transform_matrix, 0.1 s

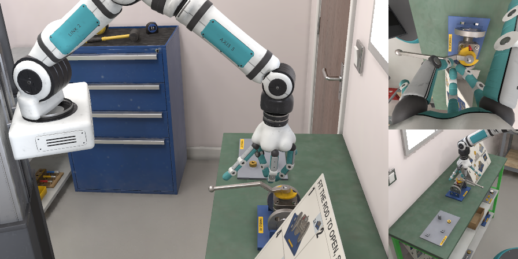R 586 -277 1023, -5 3 -100, 31 -95 -4, 10, tips 0 -12 146, 113 -37 129, 8 11 146, -8 11 146, -111 -36 131. Camera 198 -1186 1640, 19 88 -44, 97 -24 -5
matrix: 0.948 0.314 -0.046 0.586 0.316 -0.948 0.030 -0.277 -0.034 -0.043 -0.999 1.023; gripper: 0.010; thumb: 0.000 -0.012 0.146; index: 0.113 -0.037 0.129; middle: 0.008 0.011 0.146; ring: -0.008 0.011 0.146; little: -0.111 -0.036 0.131

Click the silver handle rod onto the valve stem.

matrix: 0.794 0.606 -0.052 0.596 0.608 -0.794 0.026 -0.280 -0.026 -0.052 -0.998 1.023; gripper: 0.008; thumb: 0.000 -0.010 0.145; index: 0.113 -0.036 0.129; middle: 0.007 0.010 0.145; ring: -0.007 0.010 0.145; little: -0.113 -0.037 0.129
